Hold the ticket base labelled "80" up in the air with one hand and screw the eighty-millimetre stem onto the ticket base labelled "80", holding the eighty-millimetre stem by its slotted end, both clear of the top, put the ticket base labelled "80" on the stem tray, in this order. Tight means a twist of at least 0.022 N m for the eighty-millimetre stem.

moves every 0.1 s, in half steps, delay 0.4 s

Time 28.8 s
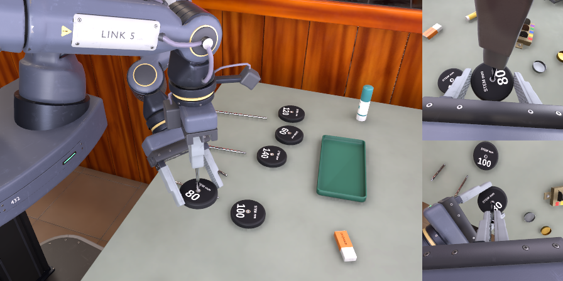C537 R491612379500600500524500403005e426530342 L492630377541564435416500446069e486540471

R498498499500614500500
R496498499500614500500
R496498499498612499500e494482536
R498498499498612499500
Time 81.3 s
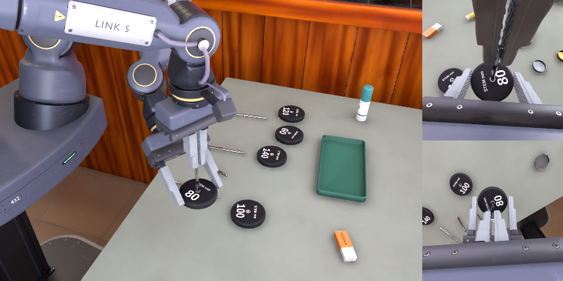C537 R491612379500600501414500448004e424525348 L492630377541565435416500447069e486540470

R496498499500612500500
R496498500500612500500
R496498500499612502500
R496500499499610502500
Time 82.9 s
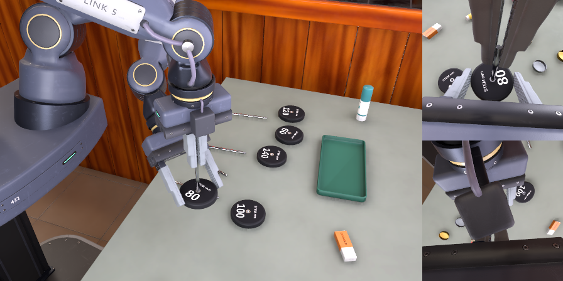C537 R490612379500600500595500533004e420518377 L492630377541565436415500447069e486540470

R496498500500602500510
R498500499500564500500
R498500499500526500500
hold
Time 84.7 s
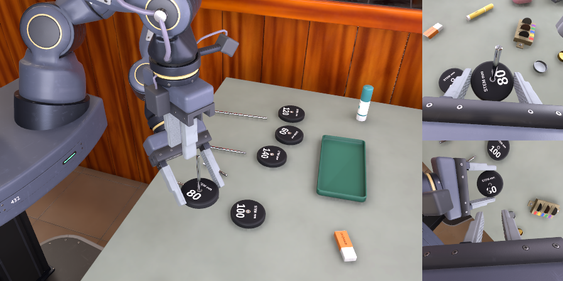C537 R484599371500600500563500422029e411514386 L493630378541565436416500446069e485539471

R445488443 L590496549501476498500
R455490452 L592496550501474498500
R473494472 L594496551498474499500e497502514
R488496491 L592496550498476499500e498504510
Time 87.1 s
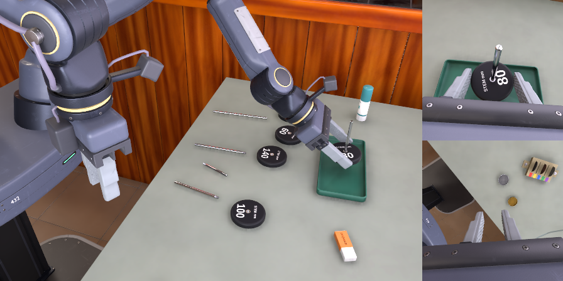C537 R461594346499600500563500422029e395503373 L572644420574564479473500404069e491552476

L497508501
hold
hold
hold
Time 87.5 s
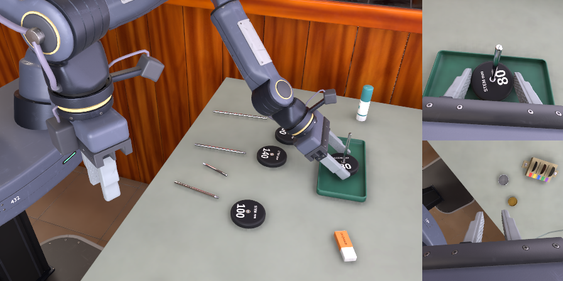C537 R461594346499600500563500422029e395503373 L572651420573565479473500404069e493558477

hold
hold
hold
L481488503
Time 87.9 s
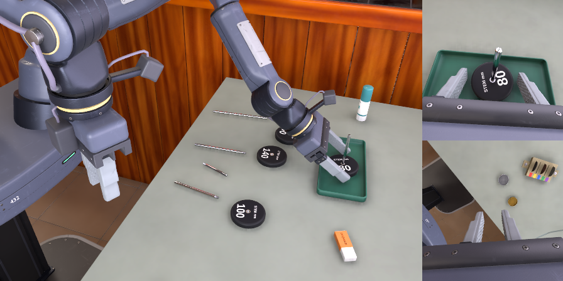C537 R461594346499600500563500422029e395503373 L572651420573565479473500404084e493559477

L467468508
L456446513
L449438514
L445436514
L445438514
L452446513e464448516
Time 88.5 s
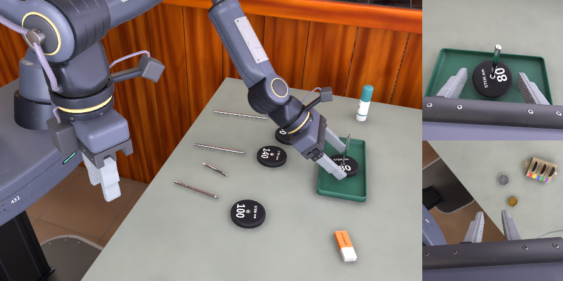C537 R461594346499600500563500422029e395503373 L569649421573565479473500404084e491556478

L459456511e469460513
L474476507e481476505
Le494492500
hold
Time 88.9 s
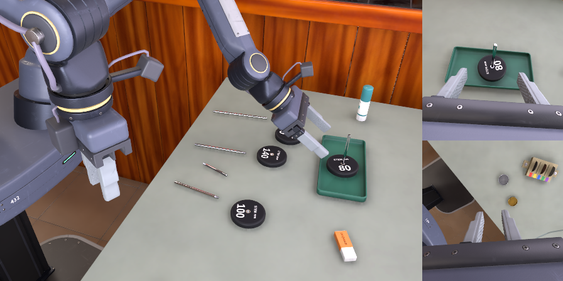C537 R461594346499600500563500422029e395503373 L558635424573565479473500404084e484542482

hold
hold
hold
hold
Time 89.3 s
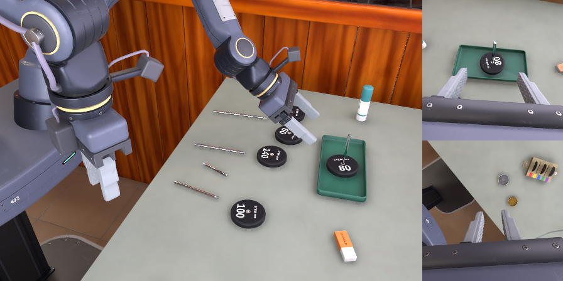C537 R461594346499600500563500422029e395503373 L552630426573565479473500404084e479536484

hold
hold
hold
hold
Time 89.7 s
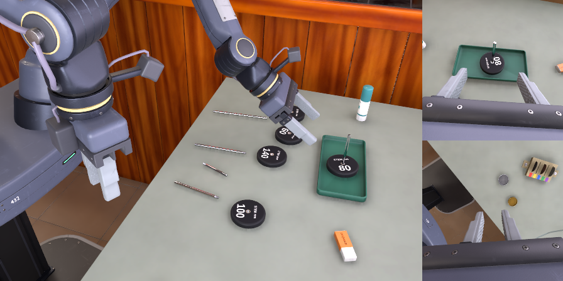C537 R461594346499600500563500422029e395503373 L553630426573565479473500404084e479536484

hold
hold
hold
hold
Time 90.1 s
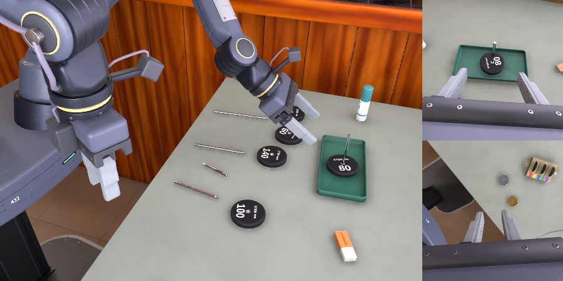C537 R461594346499600500563500422029e395503373 L553630426573565479473500404084e479536484

done
